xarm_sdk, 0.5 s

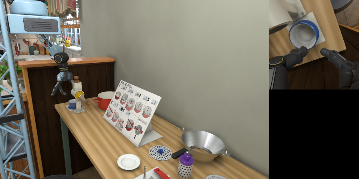R 277 344 121, 9 -4 -99, -89 45 -10, 31, tips 0 -28 175, 30 113 166, 0 26 178, -30 113 166. Camera -10 -1066 592, 52 80 -30, 84 -54 3
arm.set_servo_cartesian([277.1, 343.5, 121.2, -174.1, 0.2, -116.8])
arm.set_gripper_position(172)
arm.move_thumb(0.0, -28.0, 175.5)
arm.move_index(30.3, 113.3, 165.8)
arm.move_middle(0.0, 26.2, 177.6)
arm.move_ring(-30.3, 113.2, 165.5)

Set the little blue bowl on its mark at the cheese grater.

arm.set_servo_cartesian([274.7, 339.6, 194.6, -174.1, -0.1, -116.9])
arm.set_gripper_position(197)
arm.move_thumb(0.0, -30.7, 175.4)
arm.move_index(30.3, 124.3, 157.8)
arm.move_middle(0.0, 28.1, 177.5)
arm.move_ring(-30.3, 124.5, 157.7)
